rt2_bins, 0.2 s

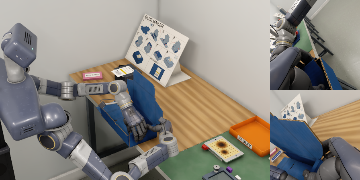R 569 -128 75, -21 92 -34, 98 22 0, 37, tips 24 22 124, 21 74 125, 4 74 125, -13 71 122, -27 71 109. L 474 -121 41, 9 -16 -98, 5 99 -16, 42, tips 15 -16 123, 21 -72 125, 4 -74 125, -13 -71 122, -28 -73 109. Base. Camera -308 -1372 1221, 45 72 -53, 85 -53 0

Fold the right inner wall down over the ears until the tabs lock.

0 130 126 131 128 129 128 157 128 128 128 128 128 128 128 128 128 128 128 128 128 128 128 129 130 135 131 127 129 189 128 128 128 128 128 128 128 128 128 128 128 128 128 129 128 128 128 128
